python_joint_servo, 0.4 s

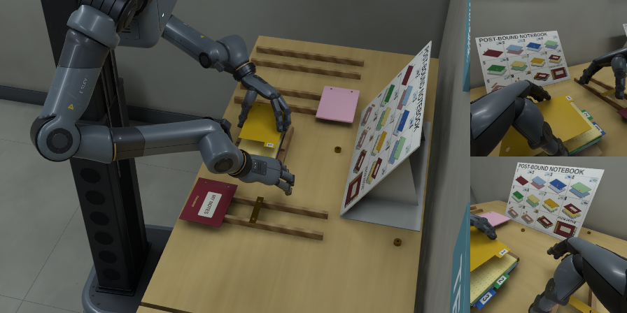R joints -24 43 -25 121 34 -36 32, 382 -183 66, -8 47 -88, 100 9 -4, 96, tips 17 -12 122, 29 104 124, 6 106 125, -18 106 121. L joints -31 15 -40 118 3 -30 29, 350 4 76, 5 -54 -84, -98 13 -14, 96, tips 18 13 122, 28 -97 125, 6 -106 125, -18 -102 121. Torso joints 850. Base. Camera 552 -1443 1288, -14 73 -67, 98 17 -2
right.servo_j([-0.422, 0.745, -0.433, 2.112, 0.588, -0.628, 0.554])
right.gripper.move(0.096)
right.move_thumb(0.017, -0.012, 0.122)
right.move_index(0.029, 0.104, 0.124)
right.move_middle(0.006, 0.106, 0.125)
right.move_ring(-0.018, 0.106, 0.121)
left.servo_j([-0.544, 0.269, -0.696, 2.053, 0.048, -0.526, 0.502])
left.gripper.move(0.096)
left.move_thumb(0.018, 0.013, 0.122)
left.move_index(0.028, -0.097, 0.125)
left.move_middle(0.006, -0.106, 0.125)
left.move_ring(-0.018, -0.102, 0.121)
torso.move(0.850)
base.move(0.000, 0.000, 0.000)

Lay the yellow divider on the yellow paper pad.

right.servo_j([-0.423, 0.746, -0.432, 2.114, 0.589, -0.629, 0.555])
right.move_index(0.028, 0.105, 0.124)
right.move_ring(-0.018, 0.107, 0.121)
left.servo_j([-0.529, 0.212, -0.745, 1.961, -0.058, -0.488, 0.556])
left.gripper.move(0.083)
left.move_thumb(0.018, 0.010, 0.123)
left.move_index(0.029, -0.098, 0.126)
left.move_middle(0.006, -0.103, 0.125)
left.move_ring(-0.018, -0.101, 0.122)
